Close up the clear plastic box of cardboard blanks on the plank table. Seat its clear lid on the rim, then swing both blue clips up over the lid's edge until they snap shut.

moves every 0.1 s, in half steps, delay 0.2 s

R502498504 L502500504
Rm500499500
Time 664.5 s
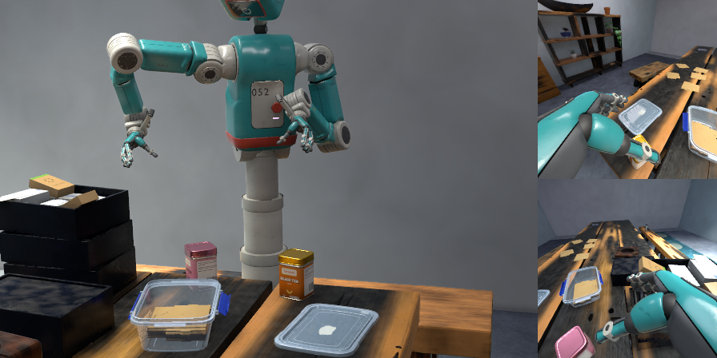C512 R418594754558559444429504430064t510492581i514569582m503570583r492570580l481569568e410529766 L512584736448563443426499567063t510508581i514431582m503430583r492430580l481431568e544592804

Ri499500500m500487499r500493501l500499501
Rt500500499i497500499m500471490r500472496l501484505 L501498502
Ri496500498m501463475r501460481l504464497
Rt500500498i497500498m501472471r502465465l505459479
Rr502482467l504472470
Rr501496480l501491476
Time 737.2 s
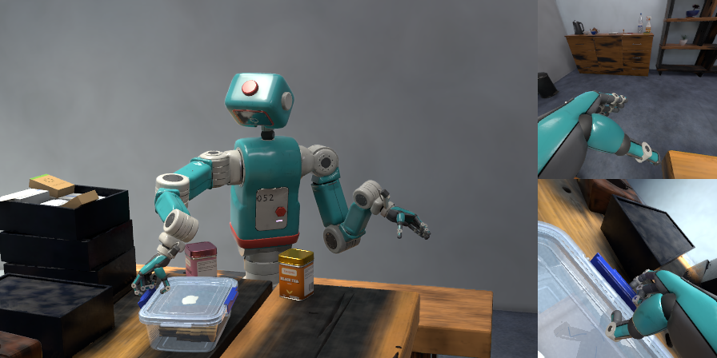C512 R434655668511596473401511497021t510511572i510556573m504528548r494526544l486526539e439612731 L588644739518563425403499476063t510508581i514431582m503430583r492430580l481431568e548661794

R502498504501500511500t503527488i505475486
R503498505501500511500t503526488i504478488m500500498r500500498
R500498504501500511500t503529484i504476485m500500498r500500498l501500498
R500498504501500511500t504528482i505477486m500500498
R500498504500500509500t503528482i505477486m500500498r500500498
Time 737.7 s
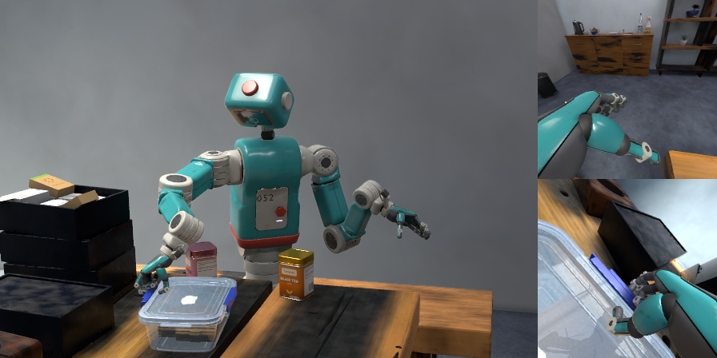C512 R434654668504596474400503497013t512515572i512547571m504528546r494526542l486526538e441612730 L588644739518563425403499476063t510508581i514431582m503430583r492430580l481431568e548661794

R500498504500500509500m500500498l500500498
R500498504501500506500i506475484m500500498r500500498
Ri506474483
Rt503525483i506473482m500501499r500501499l500501499
hold
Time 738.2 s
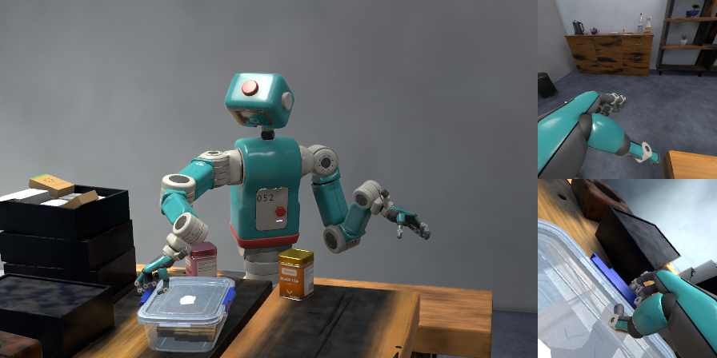C512 R434654668497597475400496497011t512518572i510550572m504529543r494526539l486526535e442612729 L588644739518564425403499476063t510508581i514431582m503430583r492430580l481431568e548661794

Rm500501499
Rr499501499
Rl500501500
hold
R497500504r500501499
hold
Rr500501500
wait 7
Rt501518491i504479491
Rt500505498i501494499
Rt500498500i500501500
Rt500496500i500503500
Rt499492501i500506500m500500501r500500501
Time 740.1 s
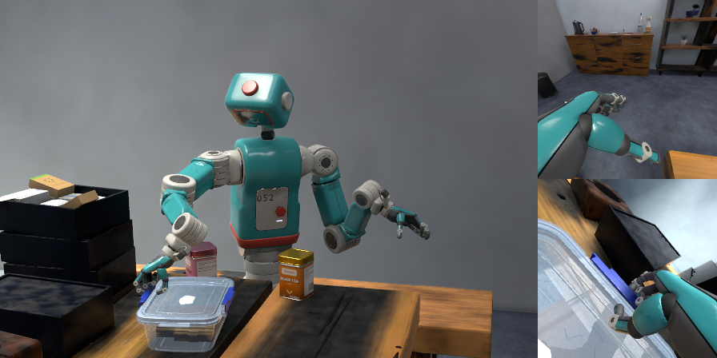C512 R433654668497597475400496497012t512518572i510550573m504530541r493529537l486528534e443612729 L588644739518563425403499476063t510508581i514431582m503430583r492430580l481431568e548661794

Rt498485500i500512501m500499504r500499502l500499502
Rt497483499i500508501m500500504r500497503l501498503
Rt497484498i500502500m500500504r500499503l500499502
R503498505m500500504l501498502
R502490504r500500501l500499502
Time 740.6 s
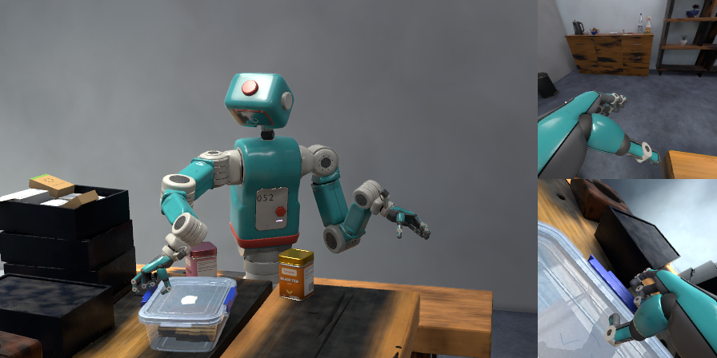C512 R433654668497597475400496497031t511505572i510561574m504529545r493527540l486526536e442612729 L588644739518563425403499476063t510508581i514431582m503430583r492430580l481431568e548661794

R502478504r500500501
R503462505t500501500m500500501r500500501
R505450506t501503501m500500501r500500501
R508440507r500500501l500500501
R513432509r500500501
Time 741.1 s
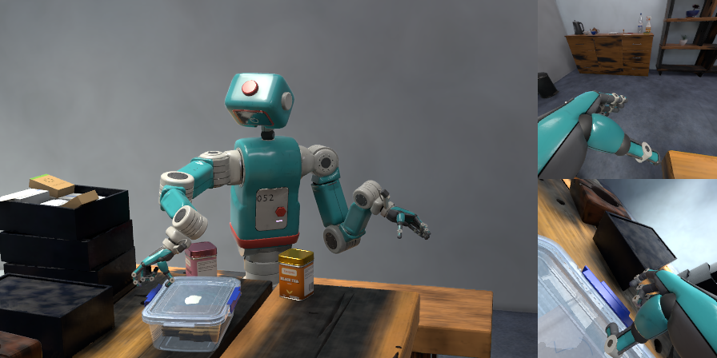C512 R433649668497597475400496497034t509500572i510559573m504529548r493527542l486525538e442610729 L588644739518564425403499476063t510508581i514431582m503430583r492430580l481431568e548661794

R518424509t501501500r500500501
R518424509r500500501l500501501
R515438508
R511456508
R505478506
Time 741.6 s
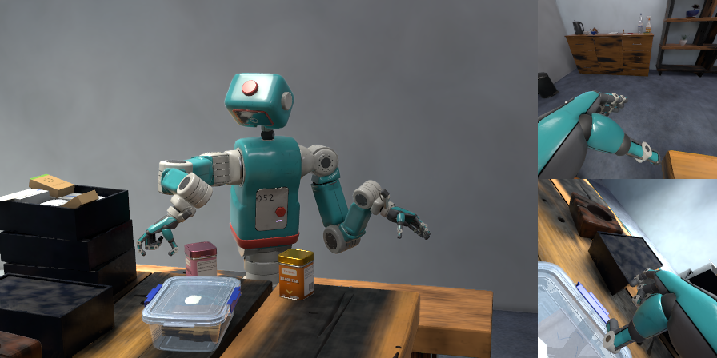C512 R437631669497597475400496497032t510502572i510559573m504529549r493527543l486525539e442602730 L588644739518563425403499476063t510508581i514431582m503430583r492430580l481431568e548661794

hold
hold
hold
hold
hold
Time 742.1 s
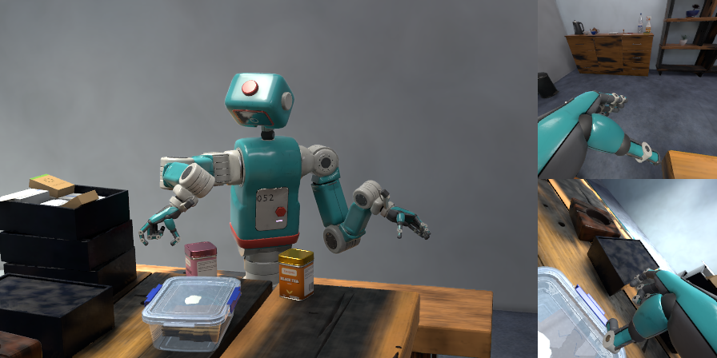C512 R438627669497597475400496497032t510502572i510559573m504529549r493527543l485526540e443599730 L588644739518564425403499476063t510508581i514431582m503430583r492430580l481431568e548661794

hold
hold
hold
hold
hold
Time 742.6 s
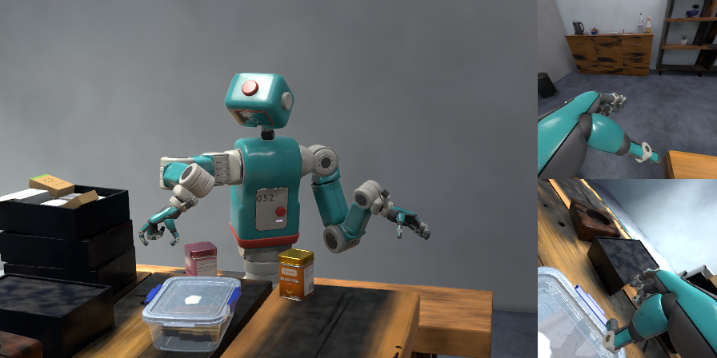C512 R438627669497597475400496497032t510502572i510559573m504529549r493527543l485526540e443599730 L588644739518564425403499476063t510508581i514431582m503430583r492430580l481431568e548661794

done
